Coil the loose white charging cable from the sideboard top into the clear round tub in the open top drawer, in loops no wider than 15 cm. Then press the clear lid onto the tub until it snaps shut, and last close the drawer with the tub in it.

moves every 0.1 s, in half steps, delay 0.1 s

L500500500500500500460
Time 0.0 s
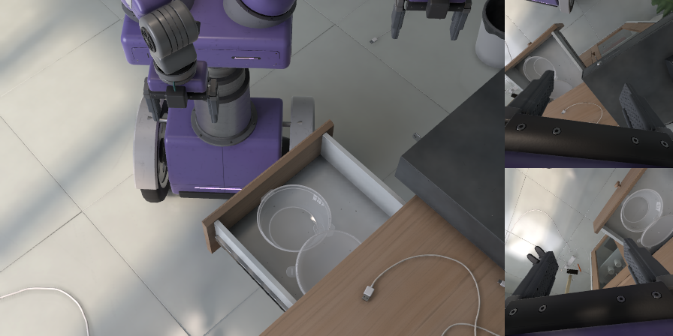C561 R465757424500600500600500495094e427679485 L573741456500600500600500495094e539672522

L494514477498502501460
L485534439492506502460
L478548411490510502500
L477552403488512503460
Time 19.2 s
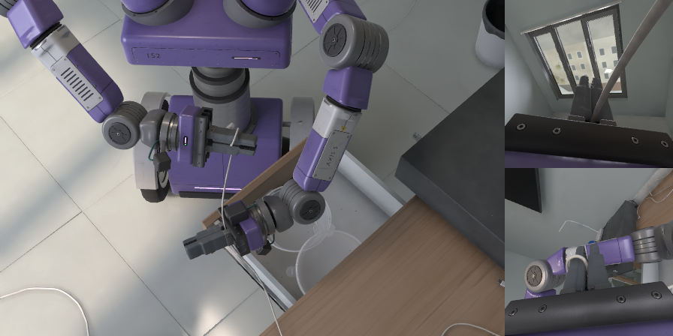C561 R497752405598500480488579440006e397710461 L465783368409500459536454419004e540736446

R503522516420500517500 L535416475452514482500
R503522512420500517500 L532414483454510482500
R501522506422500516500 L524416489458502480500
R498522501422500516500 L515418495462496480500
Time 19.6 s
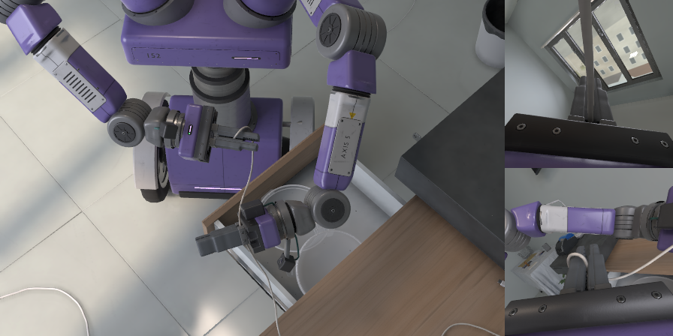C561 R498757409598500480481532407006e394713460 L472766363405501468520425437004e538730447

R499520494420498517500 L512420501465490481500
R499520489420498517500 L511424506466488478500
R498520486422500516500 L515430508472482478500
R495518480421500515500 L516436510478474477500
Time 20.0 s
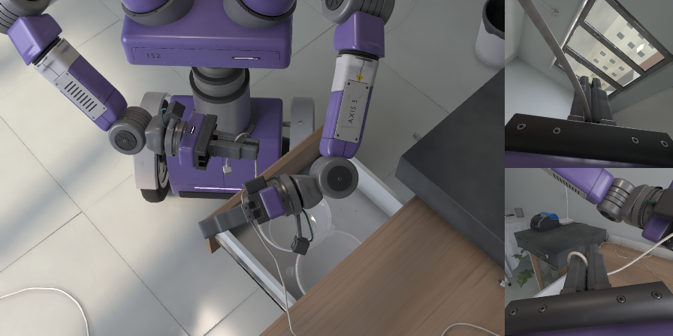C561 R498761407598500481482473405006e393717458 L475749364409507460511409460004e540715453

R494516477422500516500 L520444515486464475500
R494514472422500516500 L526452519493458475500
R494512468422500516500 L531462525497456475500
R492510464422500516500 L533474529501456478500
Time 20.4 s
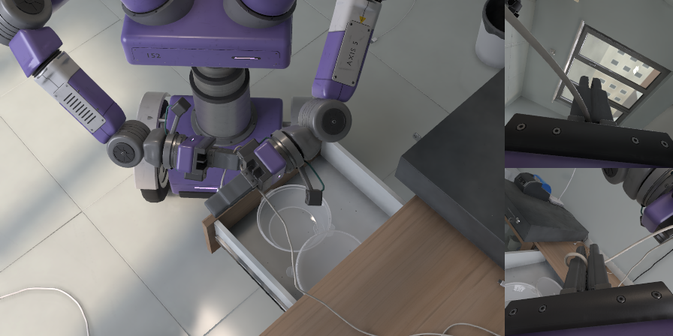C561 R496765402598500481488424436006e393723456 L480738367425517436503405470004e543696467

R492506464422500516500 L532486536502458481500
R491504462423500516500 L535496541506460484500
R491502462425500515500 L535504543508462488500e455446565
R493498461425500515500 L536510545509462491500e448452559
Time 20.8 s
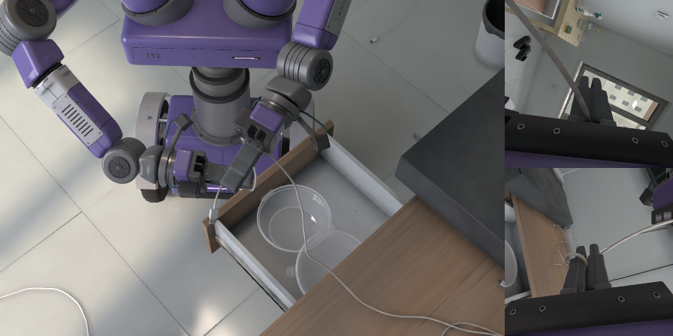C561 R495766393598500481499400495006e394729453 L488736377453529417500406467004e537680486

R493496461423502516500 L536520545508462494500
R492494464423502516500 L539530546509462496500
R493490466422500516500 L536544545508466498500
R494488468422500516500 L529554544508470503500
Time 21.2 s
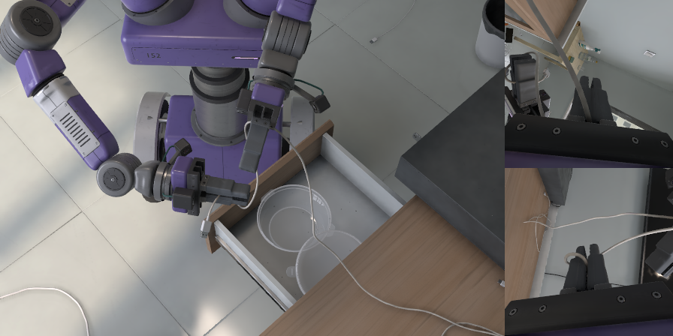C561 R493765386598500481508410543006e396733452 L494740386474535410505408462004e531675494

R495486471422500516500 L525562539508476507500
R495484474422500516500 L519568535508480512500
R495482480422500516500 L509574529507484519500
R497480484422500516500 L496580524505486529500
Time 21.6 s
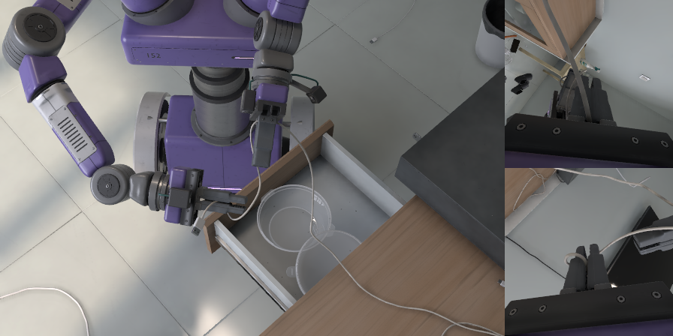C561 R492762380598500481516450585006e397736451 L499754395487539409518411459004e529674493

R497480488423500516500e500502500 L484584518505488540500
R498478492423500516500e498500501 L473586513506490550500
R498476496437502512500e493496503 L460582508506496557500
R498474501459504506500 L444578504506502561519
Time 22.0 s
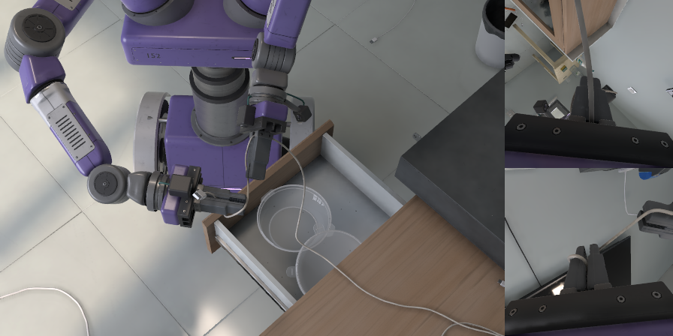C561 R492759379599502483517506598006e397737451 L495770396483535408549422461002e525681479

R499466503476506500500 L427578503509512566500
R505458506485506496500 L411578504512522574500
R514450511 L405576504517534574500
R500500500500500500500 L500500500500500500500
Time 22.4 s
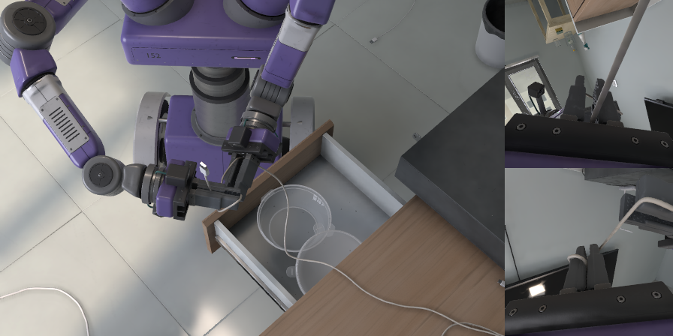C561 R489760383598507482515524596006e393734453 L483778391464517408581455461015e527696461

hold
L509492509502498477495
hold
hold
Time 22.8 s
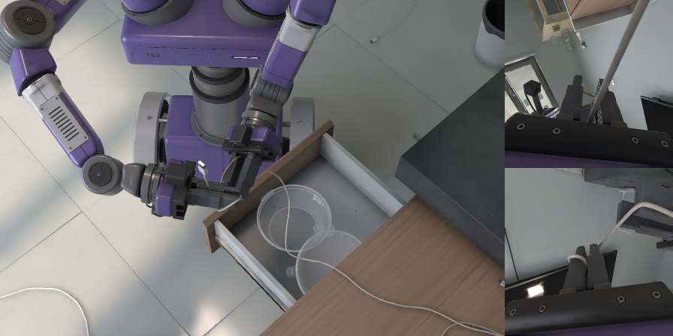C561 R489761382598507483515524596006e393734453 L486777392469518407579450464020e527697461

L495500503
L495500503
hold
hold
